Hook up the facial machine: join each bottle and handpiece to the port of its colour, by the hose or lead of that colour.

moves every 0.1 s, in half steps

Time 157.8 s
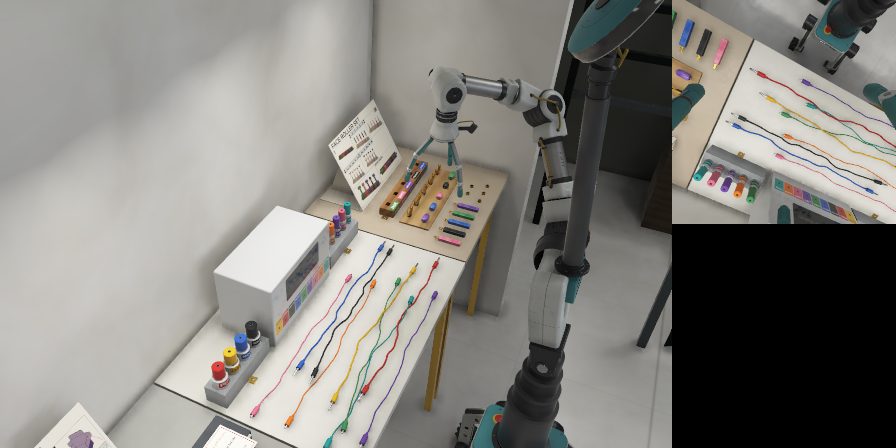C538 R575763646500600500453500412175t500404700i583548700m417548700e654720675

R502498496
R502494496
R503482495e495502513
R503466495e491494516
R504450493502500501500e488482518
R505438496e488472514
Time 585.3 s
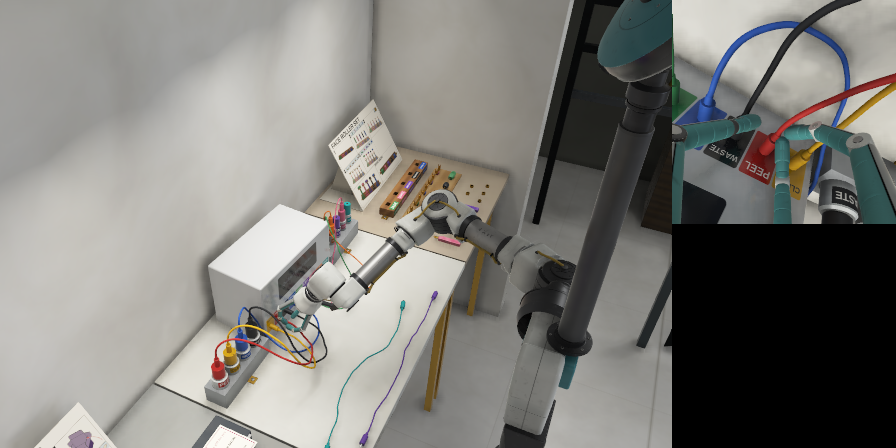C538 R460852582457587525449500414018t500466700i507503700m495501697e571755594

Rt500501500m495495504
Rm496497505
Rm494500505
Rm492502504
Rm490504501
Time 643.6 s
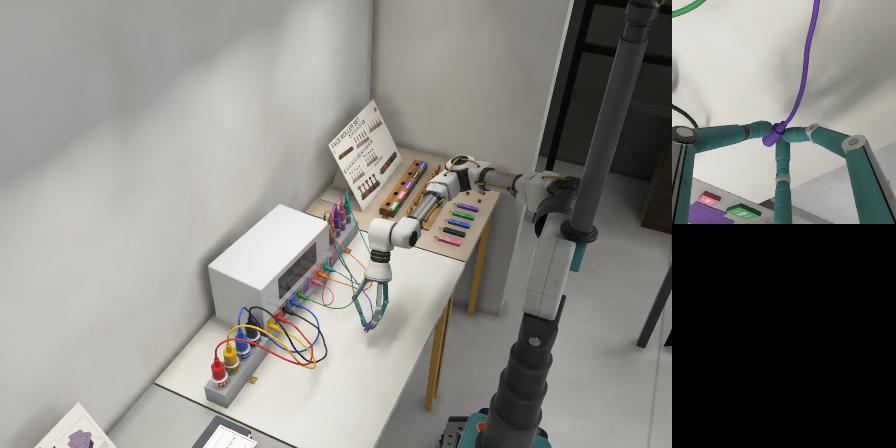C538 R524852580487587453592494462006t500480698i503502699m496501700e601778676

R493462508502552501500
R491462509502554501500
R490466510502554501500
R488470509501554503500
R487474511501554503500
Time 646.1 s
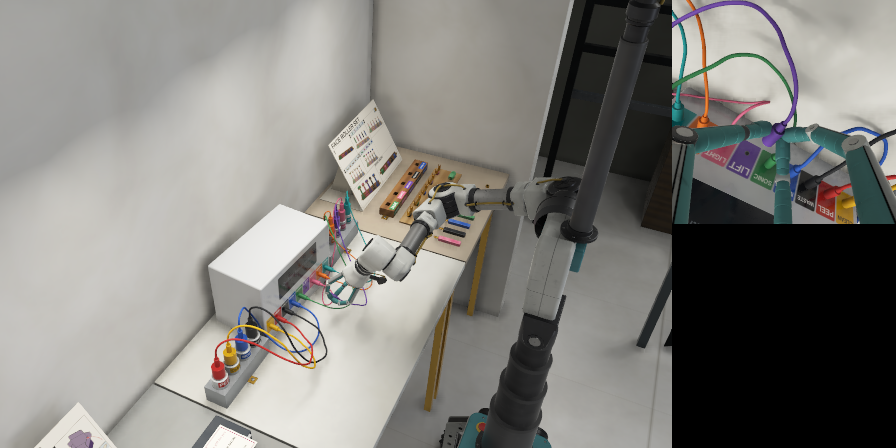C538 R494847604457586526448500414006t500480698i503502699m496501700e585789653

R452538542
R471524525
hold
hold
R500500500
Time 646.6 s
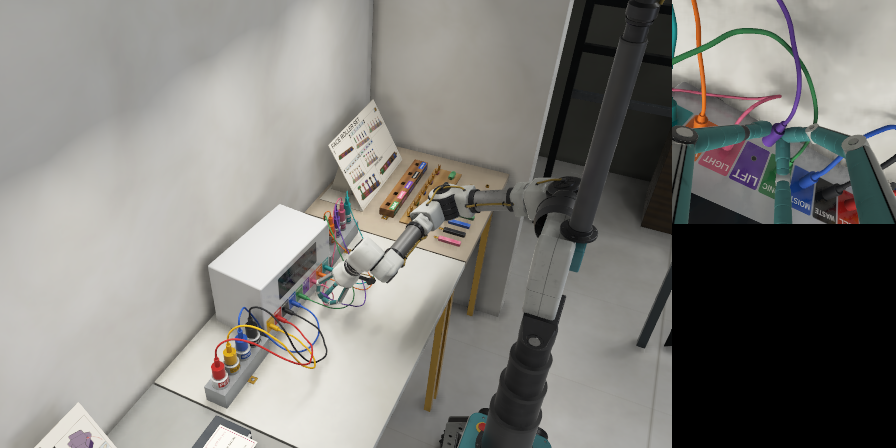C538 R488852610457586526448500415006t500480698i503502699m496501700e586790653

hold
hold
R484498509500494500500
R468498521500488500500
R458498527500488500500
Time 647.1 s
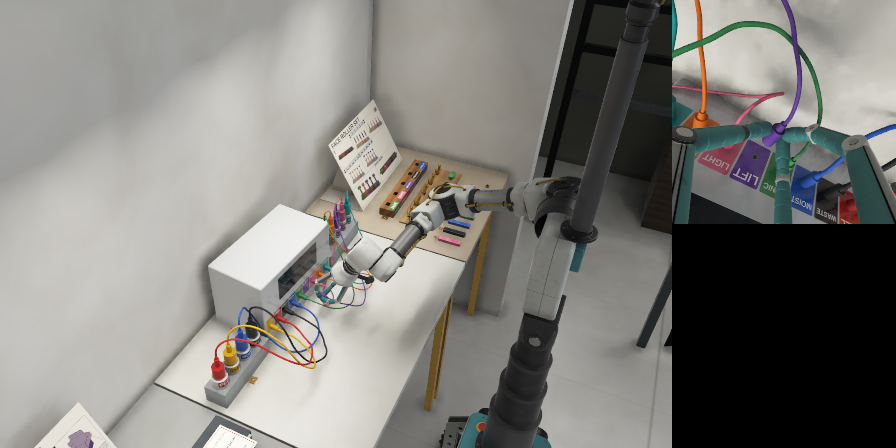C538 R486852611456586525450500414006t500480698i503502699m496501700e586790653

R461498527
R467496519500496500500
R477496513
R485496508
R487498507499500502500
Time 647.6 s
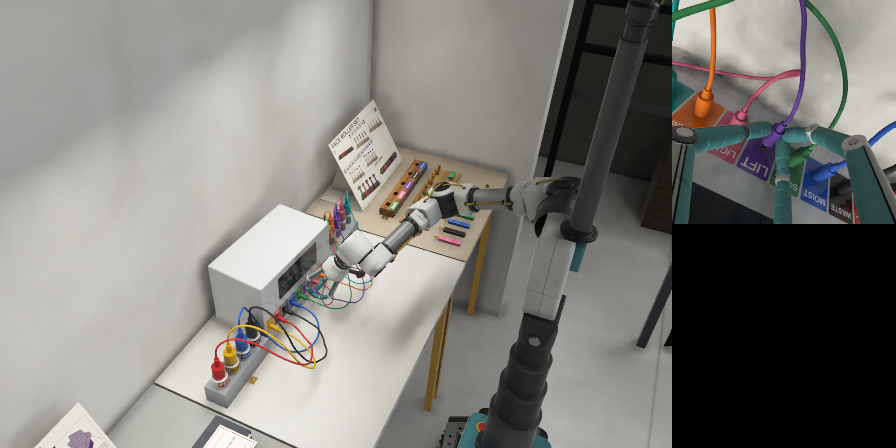C538 R479852615455586524453500412006t500480698i503502699m496501700e585788653

R489498508486500509500e514500521
R492496511476500514500
R491494513476500514500t500522493i469482482m532483482
R485494510488500509500t500525491i465480479m536481479
R480498503506500497500t500528489i461478475m539479475
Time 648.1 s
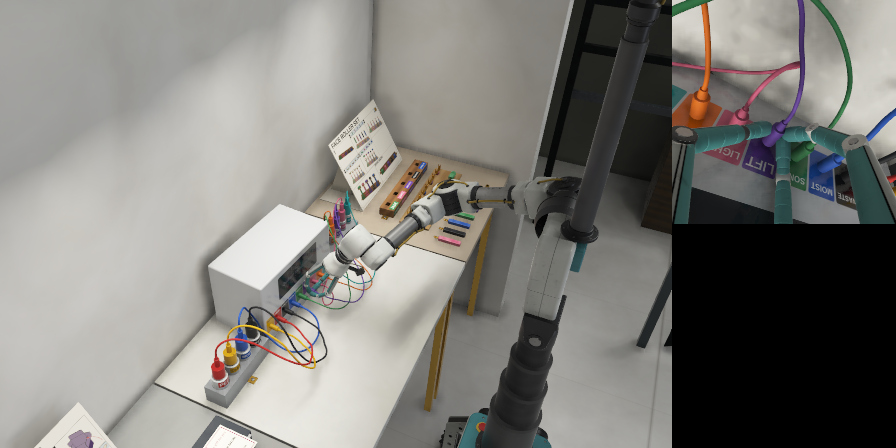C538 R477852616450586514453487413006t500480698i504501700m497501699e589789658

R478500499525500486500t500530489i459477474m540478474
R477500497536500479500t500529489
R479502493540498476500
R481500497532500483500
R482498499518500492500
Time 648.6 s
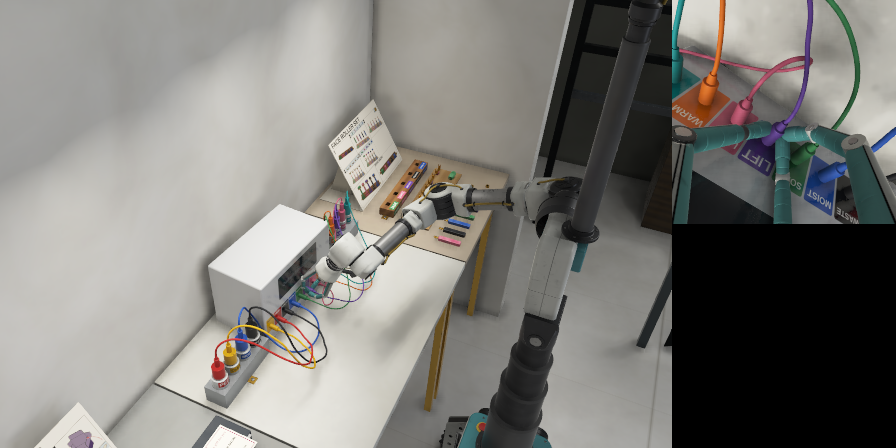C538 R476852617461587531453510412005t500479697i503501699m497500699e579785646

R487496507495500504500
R492494511480498516500
R500496509478498515500t500531489
R505496503
R505498498
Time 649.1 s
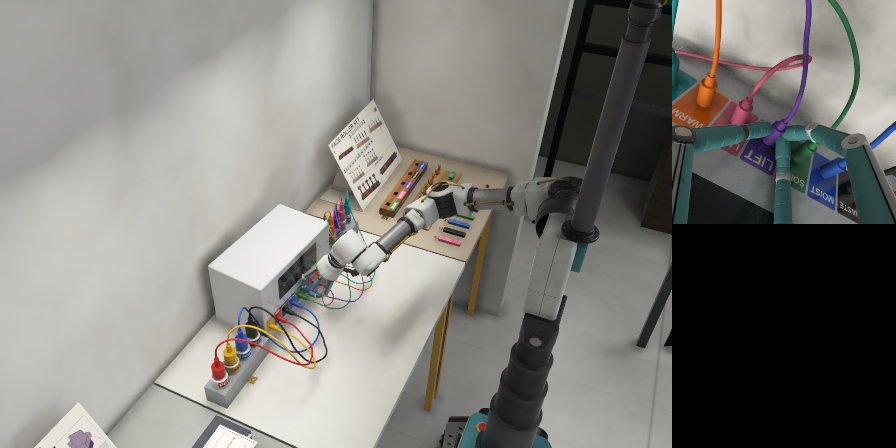C538 R476852617457587525452501412005t500480697i504501700m498500699e582786651

hold
hold
hold
hold
Rt500487500i502502500m497503501
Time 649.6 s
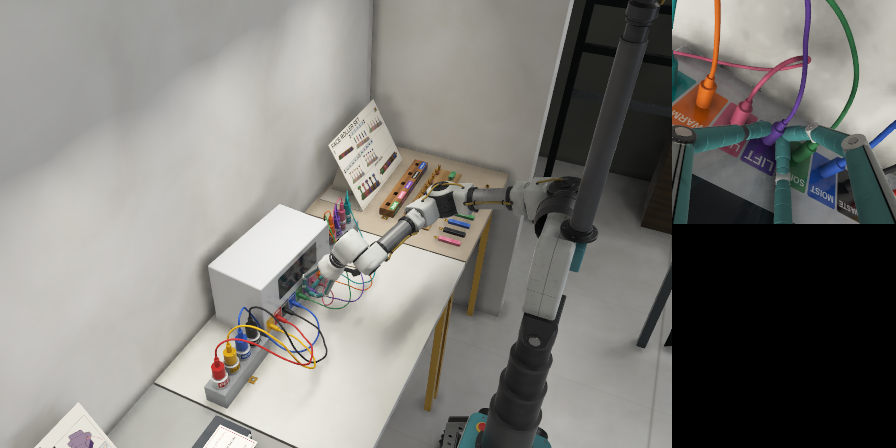C538 R476852617456586524453500412005t500479697i504501700m497500699e583787652

Rt500488500
Rt500488500
Rt500493501
Rt500498502
Rt500500503
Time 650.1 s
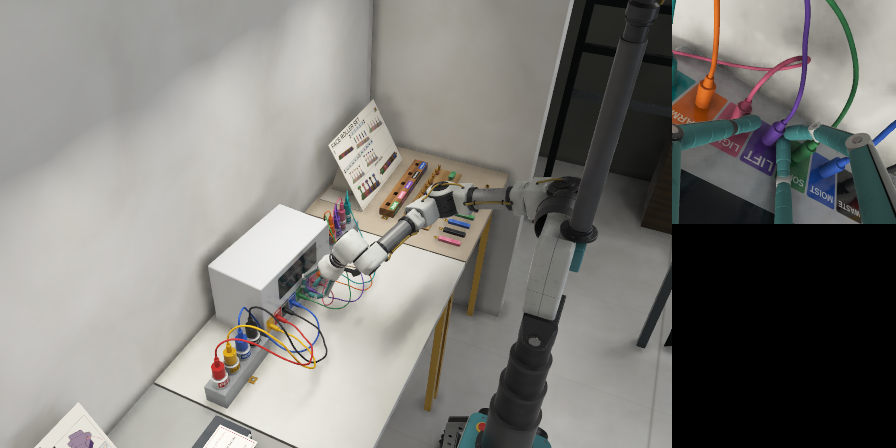C538 R476852617456586524453500412018t500467699i506503700m494503700e583787652

Rt500501503
Rt500502502
Rt500502500
Rt500500499
Rt500499499
Rt500498499
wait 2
R512476491t500499500
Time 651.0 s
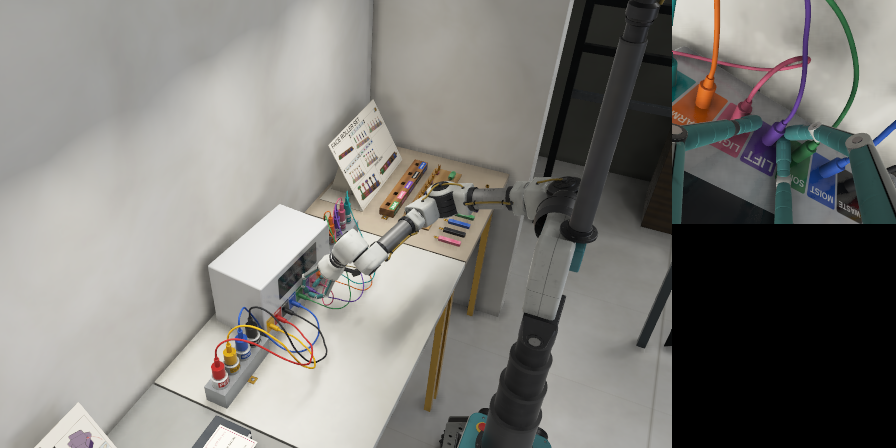C538 R476852617456587524453500412018t500468699i506503700m494503700e583787652

R526450482t500498500
R547424471e506474526
R564412462e510468533
R577412458500500500500t500501500
R577418458
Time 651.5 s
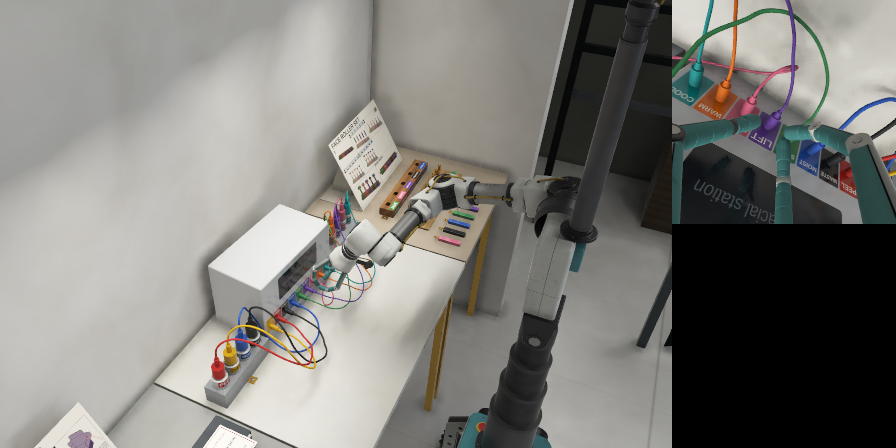C538 R486838611455586524453500412019t500466699i506503700m494503700e585782656

R558442468
hold
hold
hold
R502496496
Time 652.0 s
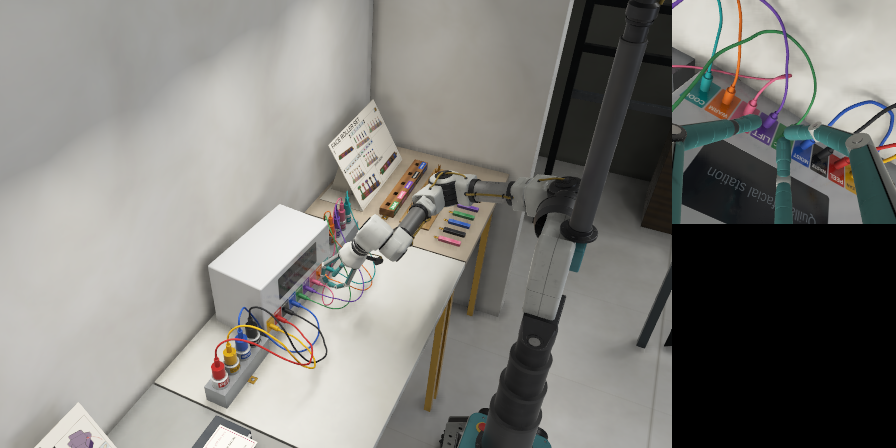C538 R492833608456586524453500412018t500467699i506503700m494503700e585781658

hold
R505494496t500511500i513508499m486508499
R523480487t500505500i518511499m481511499
R545462476t500496500i520512500m480512500
R567442464t500487500i517510500m483510500
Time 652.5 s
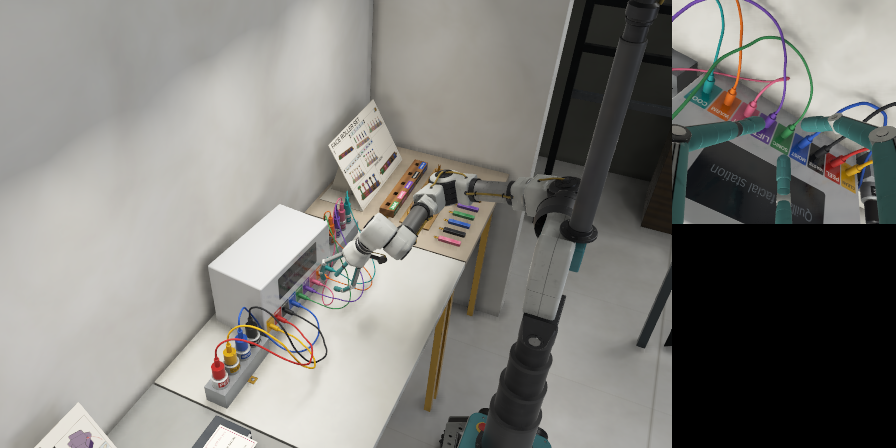C538 R496829606456586524453500412048t500468699i526515699m474515699e585780659

R579432459t500487500i513508500m487508500
R576432459e497472510
R570440463e494446515
R558450468e491430516
R547460476e492426514
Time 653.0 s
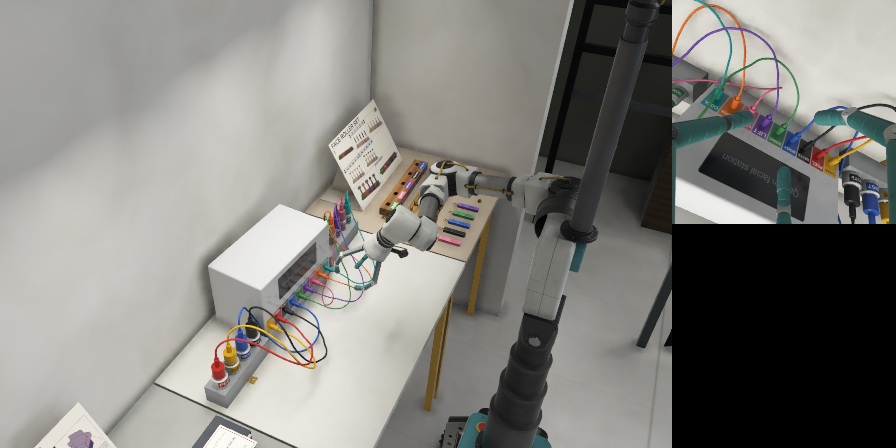C538 R510818599455586524453500412071t500458699i536521699m464521699e585773661

R532474483e495448509
hold
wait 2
R502498496
hold
hold
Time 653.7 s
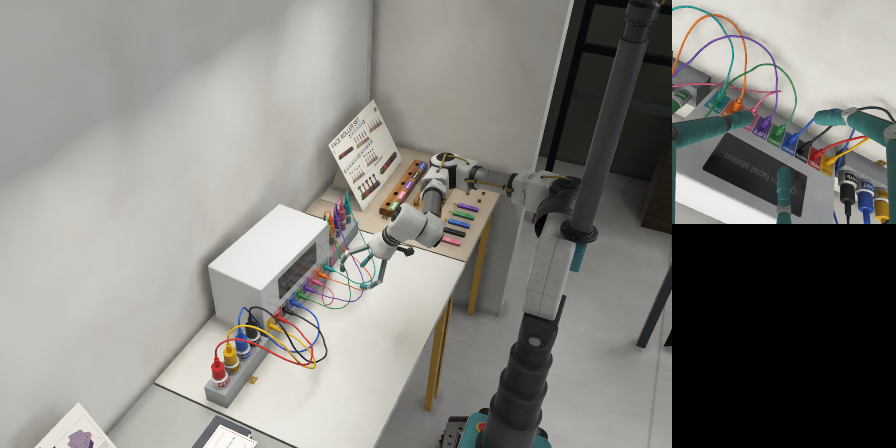C538 R513815598456586524453500412071t500458699i536521699m464521699e584767662

B500506500
B501518500
B501533500
B501546499
B502556499
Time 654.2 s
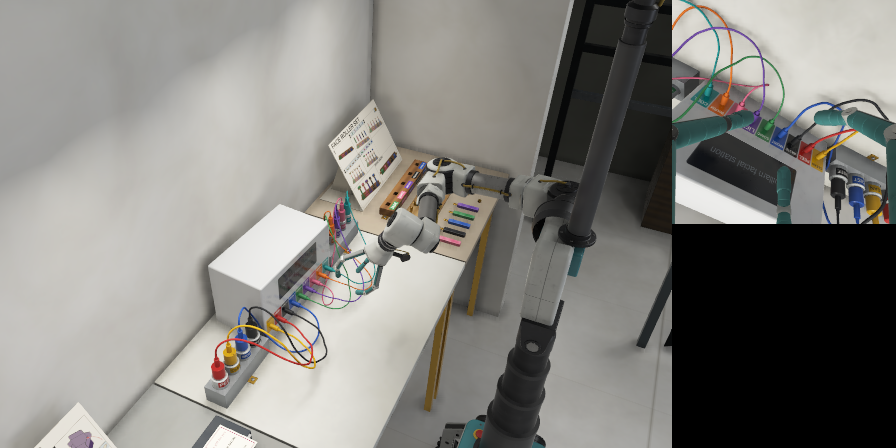C538 R508815589455587523453499412071t500458699i536521699m464521699e577767650

B502562500
B502564500
R502498501 B502563499
B502560499
B502555500
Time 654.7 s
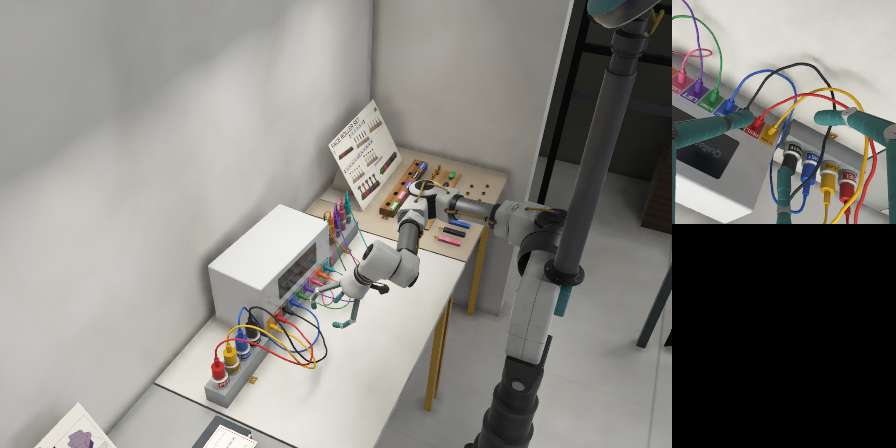C538 R491815557456586524453500412071t500458699i536521699m464521699e562767621

B501547500
B501537500
B501524500
B501511500
hold
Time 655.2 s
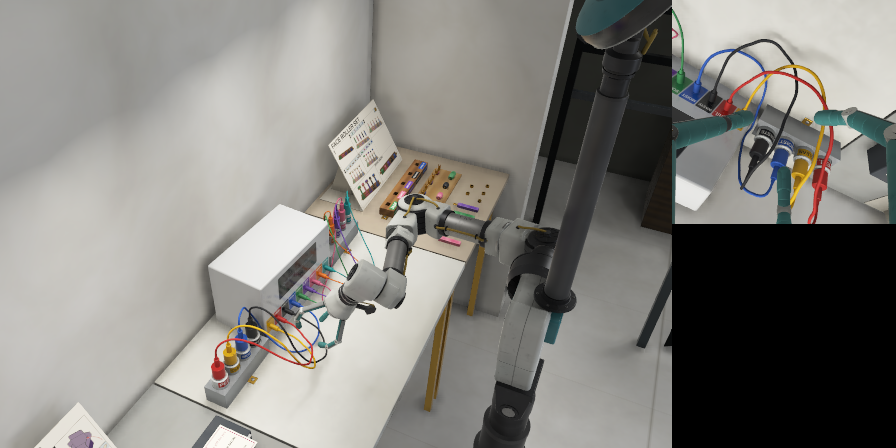C538 R483815542456586524452501412071t500458699i536521699m464521699e556767608

B500500500
B500502500
B500504500
B500506500
B500507500
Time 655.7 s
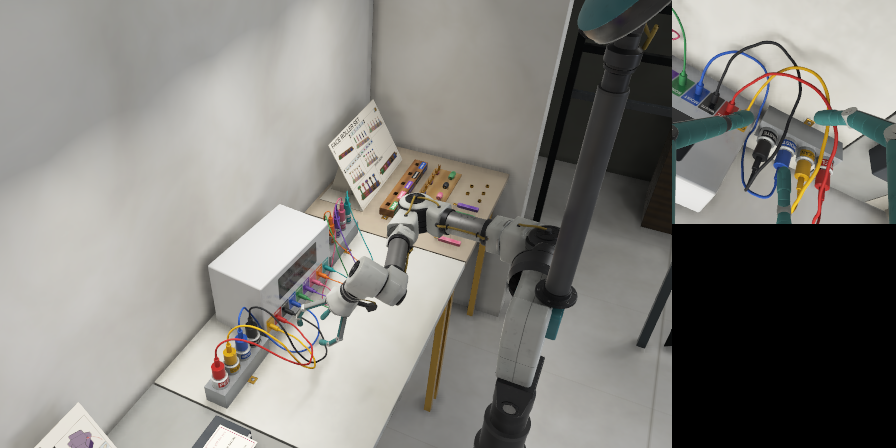C538 R483815544456586524452500412071t500458699i536521699m464521699e555767607

B500507500
B500506500
B500506500
B500507500
B500509500
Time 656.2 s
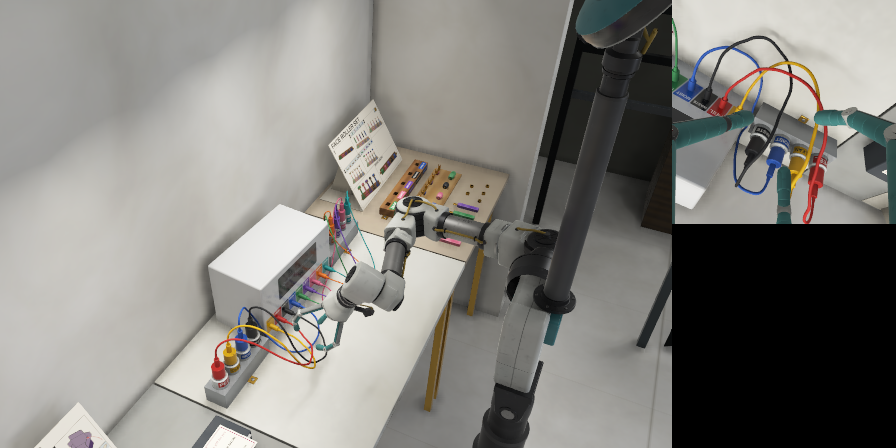C538 R481815539456586524452500412071t500458699i536521699m464521699e553767603

B500509500
B501510500
B501510500
B500511499
B500511500
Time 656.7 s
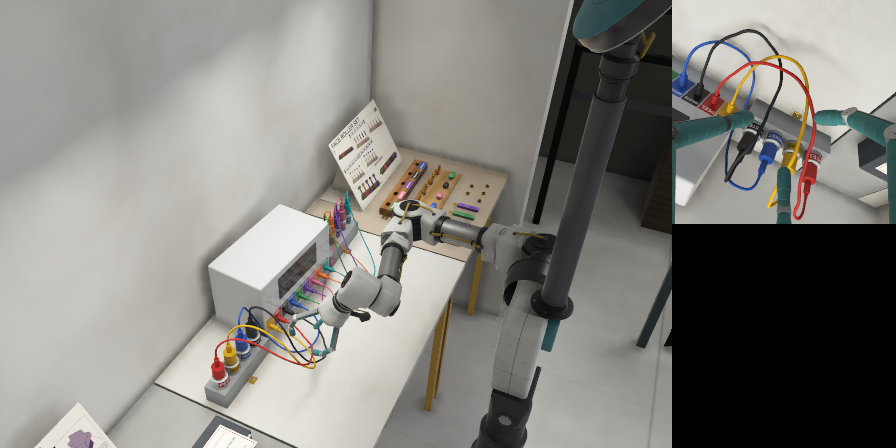C538 R479815535456586524452500412071t500458699i536521699m464521699e550767598

B500511500
B501511500
B500511500
B500511500
B500511500
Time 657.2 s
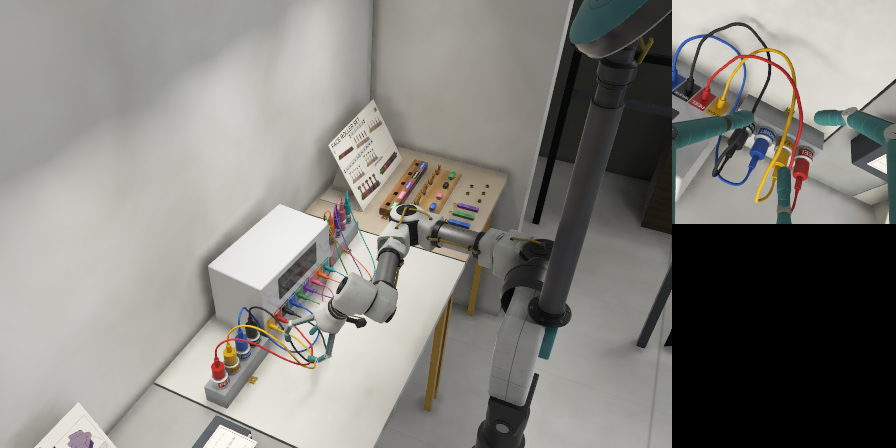C538 R476815530456586524452500412071t500458699i536521699m464521699e548767593

B501511500
B501510500
B500510500
B500509500
B500509500
